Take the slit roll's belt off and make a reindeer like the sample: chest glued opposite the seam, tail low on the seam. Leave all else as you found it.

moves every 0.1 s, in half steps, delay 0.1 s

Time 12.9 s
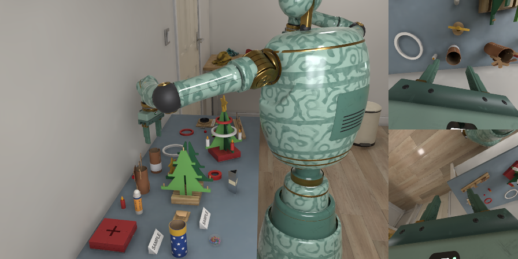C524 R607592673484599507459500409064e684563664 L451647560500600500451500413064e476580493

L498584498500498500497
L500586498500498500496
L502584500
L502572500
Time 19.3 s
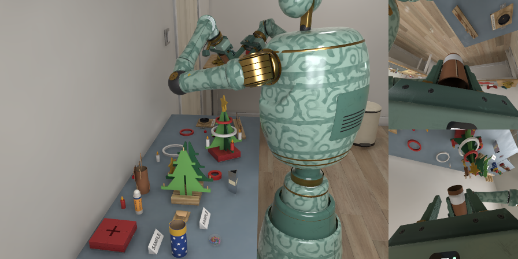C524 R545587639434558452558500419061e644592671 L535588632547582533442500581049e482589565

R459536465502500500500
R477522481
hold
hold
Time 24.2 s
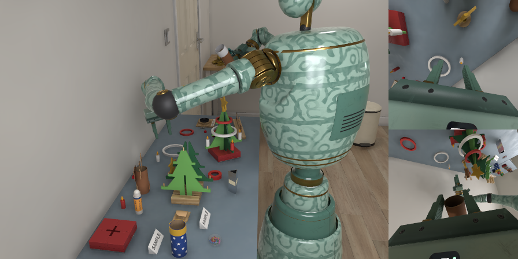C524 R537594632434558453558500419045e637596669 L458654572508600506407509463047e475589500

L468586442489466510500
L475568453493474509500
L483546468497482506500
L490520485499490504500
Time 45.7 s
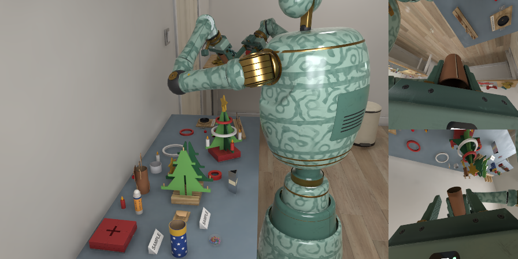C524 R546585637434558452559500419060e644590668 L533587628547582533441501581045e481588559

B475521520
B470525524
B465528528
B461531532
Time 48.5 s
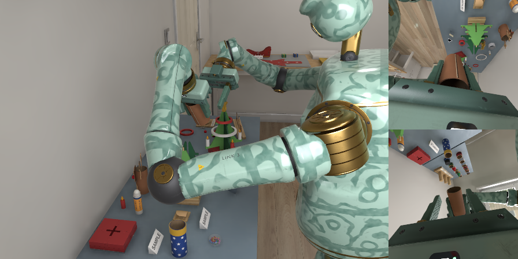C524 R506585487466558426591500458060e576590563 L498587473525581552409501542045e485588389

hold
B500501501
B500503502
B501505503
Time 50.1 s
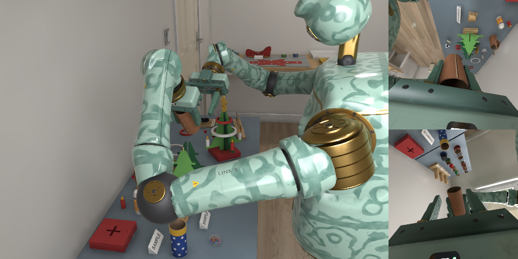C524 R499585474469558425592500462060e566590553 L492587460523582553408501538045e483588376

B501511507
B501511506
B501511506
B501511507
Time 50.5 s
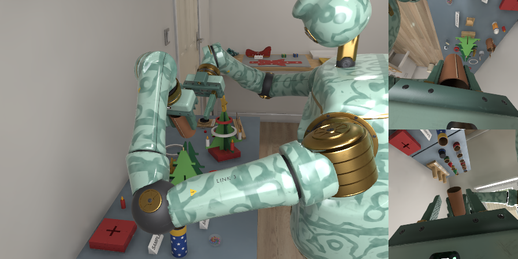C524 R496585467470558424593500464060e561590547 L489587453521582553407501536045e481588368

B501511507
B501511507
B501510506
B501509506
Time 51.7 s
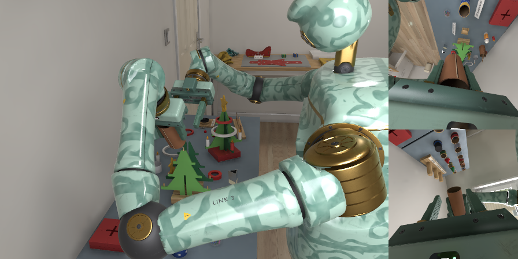C524 R489585453474558423595500468060e551590537 L483587439519582554405501532045e479588354

B501503502
hold
hold
hold
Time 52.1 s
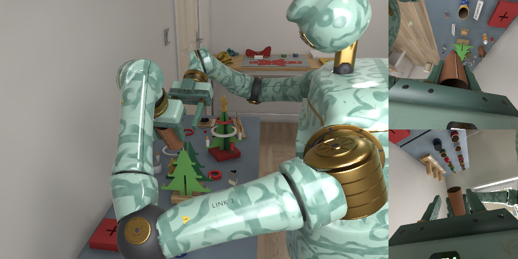C524 R488585452474558423595500468060e550590536 L482587437519582554405501532045e479588353

hold
hold
hold
hold
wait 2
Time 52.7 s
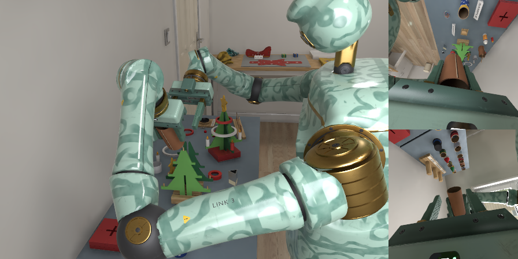C524 R488585452474558423595500468060e550590536 L482587437519582554405501532045e479588353

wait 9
R499528510506510487497
R497560521512520472500
R494586531517530461500
R493600537522536455497
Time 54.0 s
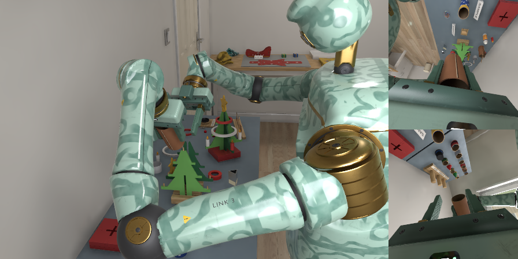C524 R488593455475565428591490459057e551589537 L482587437519582554405501532045e479588353

R491606540524540454500
R492608542524544456497
R494606541525546458500
R494606541527546460497
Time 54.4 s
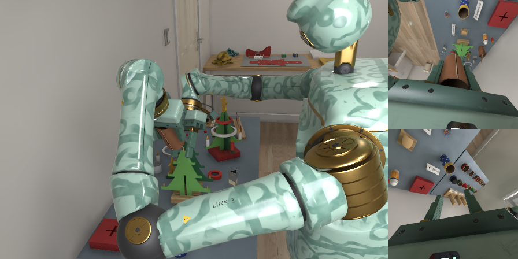C524 R486619464482585450563471428051e550588537 L482587437519582554405501532045e479588353

R493604539528548466500
R494604541530552470497
R494604543530554472500
R494602541531554476497
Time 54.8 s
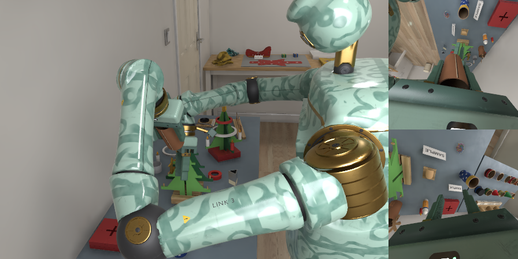C524 R484641473490596473526476406045e546589533 L482587437519582554405500532045e479588353

R494602541531554480500
R493598539532552483500
R496574531527540488500
R499548520517528492500
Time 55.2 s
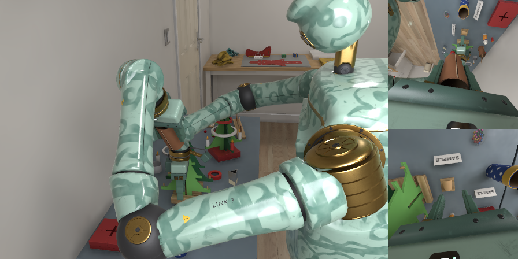C524 R482661481498600496488496401042e540593526 L482587437519582554405501532045e479588353

R499522510510514497500
R500508502
R500500500500500500500
hold
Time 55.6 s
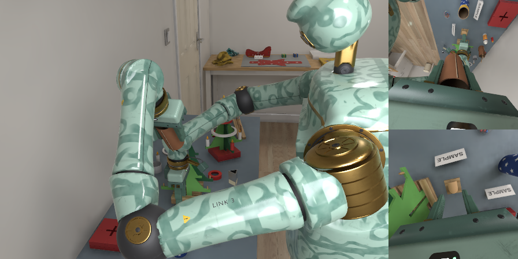C524 R482664482500600500482500402042e539594524 L482587437519582554405501532045e479588353

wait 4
R502498498
hold
hold
hold
R504536501500504500497
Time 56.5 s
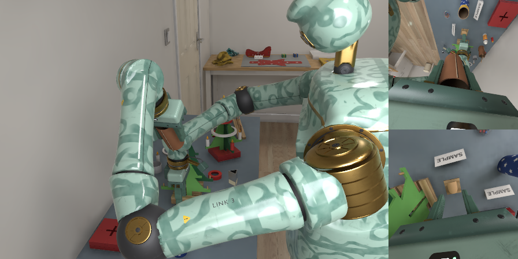C524 R482664482500600500482500402042e539594524 L482587437519582554405501532045e479588353

R508572501500506500500
R508576501
R502556500
R500530500
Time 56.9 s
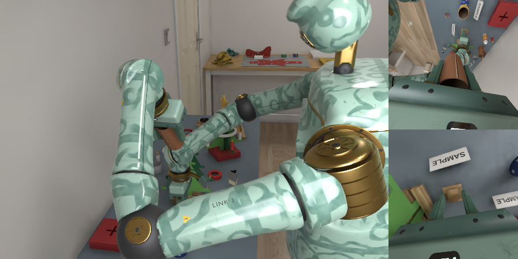C524 R483678482501600500480500402039e540602521 L482587437519582554405501532045e479588353

hold
hold
R502498500500500500497
hold
hold
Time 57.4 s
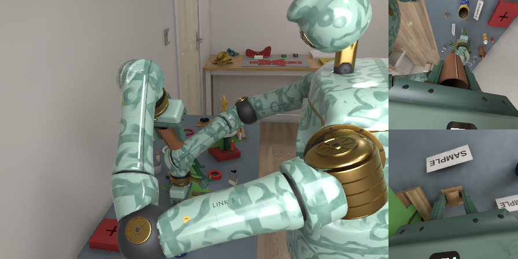C524 R483679482500600500480500402039e540602521 L482587437519582554405501532045e479588353

R500500500500500500497
hold
R502498500500500500497
hold
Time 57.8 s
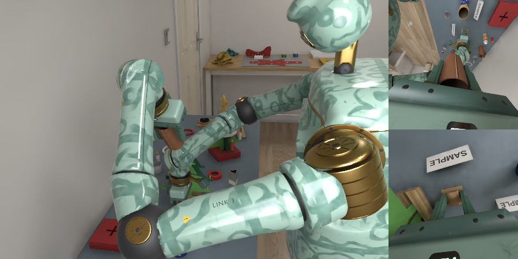C524 R483679482500600500480500402030e540602521 L482587437519582554405501532045e479588353

R502498500500500502497
hold
R500500500
hold
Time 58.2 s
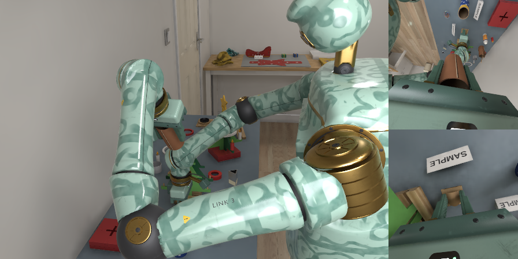C524 R483679482500600500480500402029e540602521 L482587437519582554405501532045e479588353

hold
hold
R497484496
R486472490
R457476468
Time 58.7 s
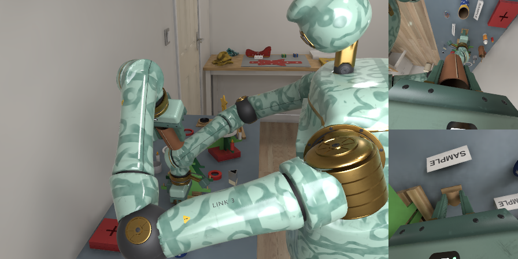C524 R482676481500600500480500402029e539601521 L482587437519582554405501532045e479588353

R432492449
R434514446
R450528460
R475532479
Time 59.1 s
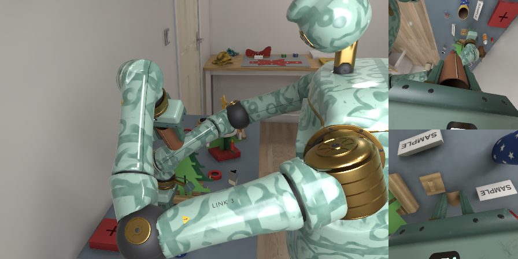C524 R469678472500600500480500402029e530603506 L482587437519582554405501532045e479588353

R493526495
R500514500
R500506500500500500500
R500504500500500500497
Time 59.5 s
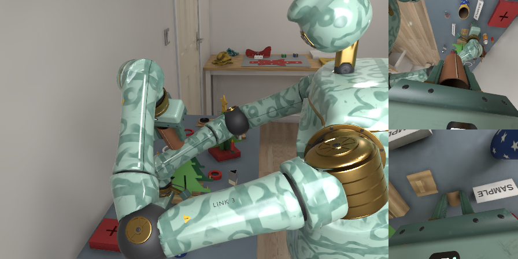C524 R468681471500600500480500402029e530604503 L483587437519582554405500532045e479588353

hold
hold
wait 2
R500500500
R500498500502500500507
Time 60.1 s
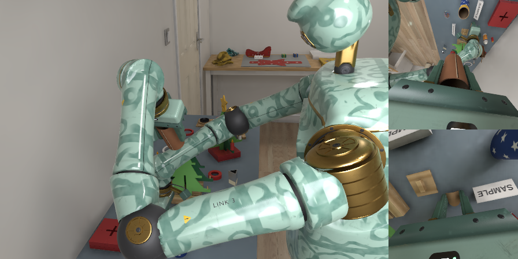C524 R468681471500600499480499402029e530604503 L483587437519582554405501532045e479588353

hold
hold
hold
R500498500500500500497
hold
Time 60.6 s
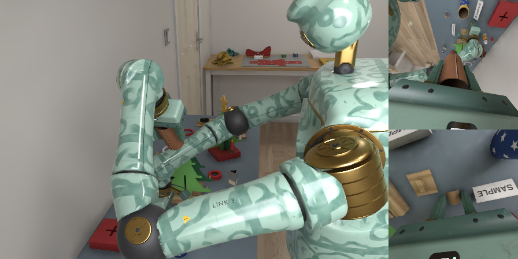C524 R468681471500600500480500402035e529604503 L482587437519582554405501532045e479588353

R502498500500500500497
R502500500
R502500500500502500497
hold
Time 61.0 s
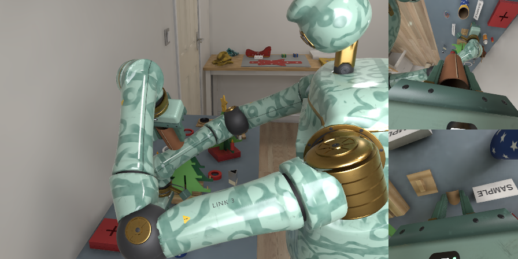C524 R468681471500600500480500402028e529604503 L482587437519582554405501532045e479588353

R500500500500500500497
hold
R500502500500500500497
hold
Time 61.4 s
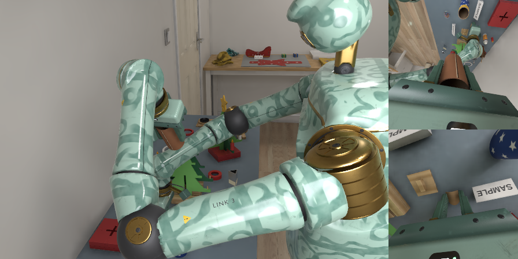C524 R468681471500600500479500402026e529604503 L483587437519582554405501532045e479588353

hold
R500498502498500500512
R500494502
R502494502
hold
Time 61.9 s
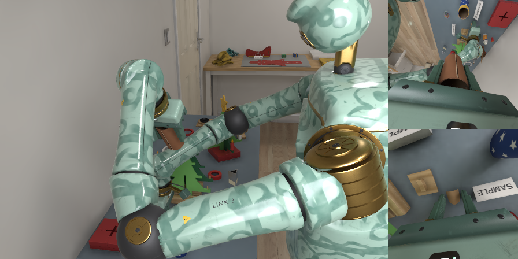C524 R468680472500600500479500402038e530604504 L482587437519582554405501532045e479588353

hold
hold
hold
R498504500
R496510501
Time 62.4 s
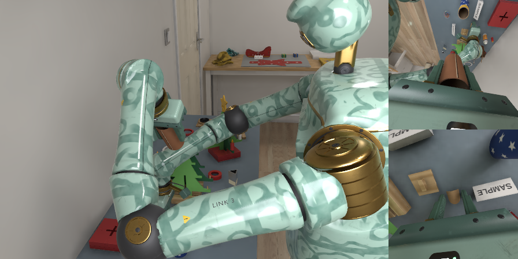C524 R468680472500600500479500402038e530604503 L482587437519582554405501532045e479588353

hold
R500504500
hold
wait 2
R502502500502500500497
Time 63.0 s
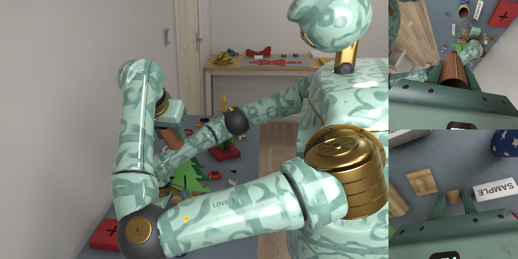C524 R468681472500600499479499402038e529604503 L483587437519582554405501532045e479588353

hold
R500500500502500500497
R500502500500500500500
R500502502500500500497
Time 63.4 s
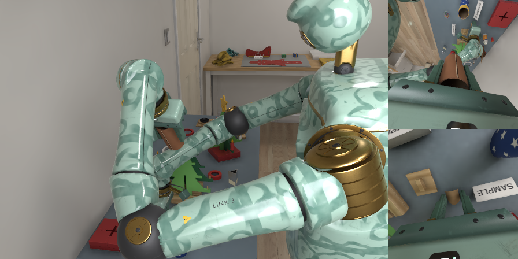C524 R468681471500600500479500402033e529604502 L483587437519582554405501532045e479588353

hold
R502500502500500500497
hold
hold
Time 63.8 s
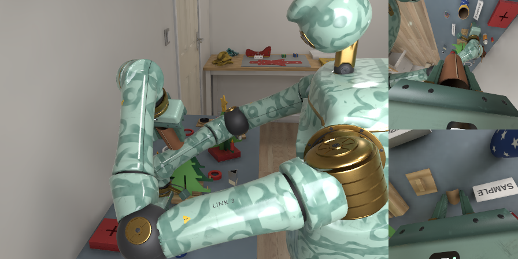C524 R468681471500600499479499402029e530604503 L482587437519582554405501532045e479588353

hold
R500486500
R500466502502498500500
R502444516500490500500
R506430531500478500500
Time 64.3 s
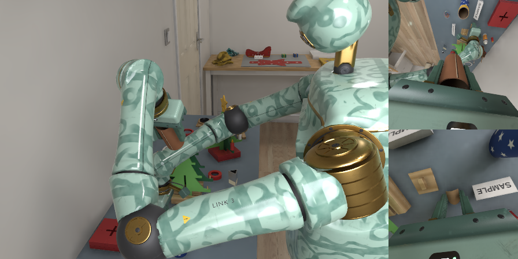C524 R468677472500600500481500402029e530601506 L482587437519582554405501532045e479588353

R508422545500468498500
R507418552500464498500
R507418553500462498500
R507420552500462500500
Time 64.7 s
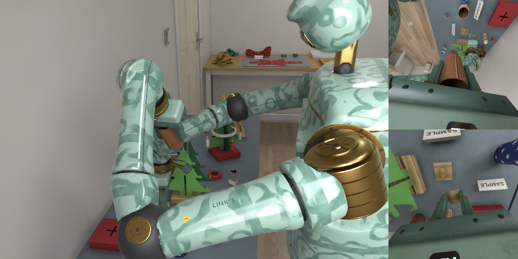C524 R469661481500600500503500400029e533593517 L482587437519582554405501532045e479588353

R508436541500470500500
R506458527500482498500
R502478514500490498500
hold
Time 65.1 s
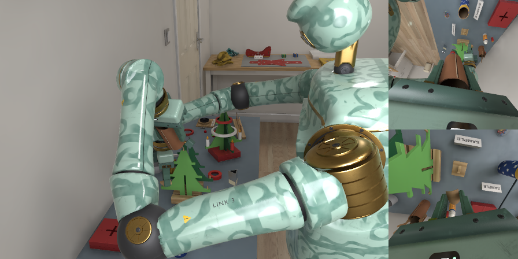C524 R471650489500600500521500402029e535589522 L483587437519582554405501532045e479588353

hold
hold
B500495506
B499487516
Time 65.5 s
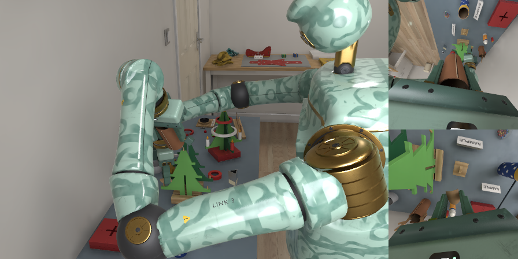C524 R470649489500600500523500403029e534588523 L482587437518582555405501531045e480588353

B499477528
B498468539
B498461550
B499454558
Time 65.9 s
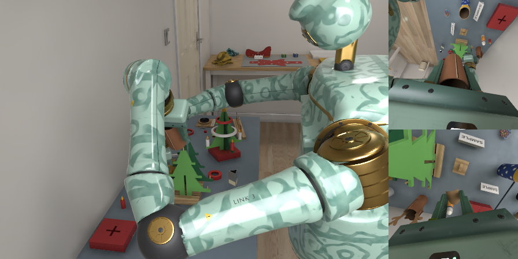C524 R468649488500600500532500405029e530588526 L484587437514582556403501523045e487588353

B499448565
B499443571
B499442573
B500441573
